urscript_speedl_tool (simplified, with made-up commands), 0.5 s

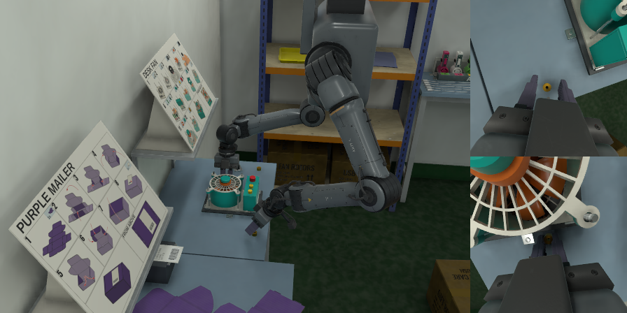R -40 1118 1667, -3 98 -21, -99 1 15, 17. L 62 1100 1362, -44 85 31, 58 0 82, 43. Base. Camera 1134, 0 51 86, 100 0 0

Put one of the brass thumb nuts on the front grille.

right: speedl(in_tool([0.015, -0.004, -0.051, -0.09, 0.01, 0.16]), a=5)
right: rq_move(227)
left: speedl(in_tool([0.000, 0.000, 0.000, 0.00, 0.00, 0.00]), a=5)
left: rq_move(138)
set_base([0.000, 0.000, 0.000])
